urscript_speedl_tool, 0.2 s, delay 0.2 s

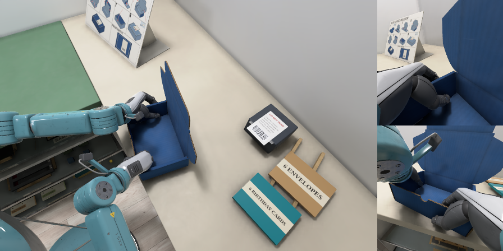R -147 626 249, -22 84 50, 91 -1 42, 0, tips 17 36 124, 21 48 123, 3 47 120. L -102 619 426, 60 79 13, 10 8 -99, 14, tips 16 -27 123, 21 -56 124, 4 -56 123. Base. Camera 644, 2 86 51, 100 -2 0

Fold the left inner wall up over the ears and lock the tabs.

speedl(in_tool([0.000, 0.000, 0.000, 0.00, 0.00, 0.00]), a=5) # right
rq_move(253) # right
set_thumb([0.000, 0.000, 0.000]) # right
set_index([0.000, 0.000, 0.000]) # right
set_middle([0.000, 0.000, 0.000]) # right
speedl(in_tool([-0.010, -0.001, 0.013, 0.00, 0.00, 0.00]), a=5) # left
rq_move(255) # left
set_thumb([0.002, -0.014, -0.006]) # left
set_index([0.004, 0.015, -0.005]) # left
set_middle([0.000, 0.011, -0.004]) # left
set_base([0.000, 0.000, 0.00])
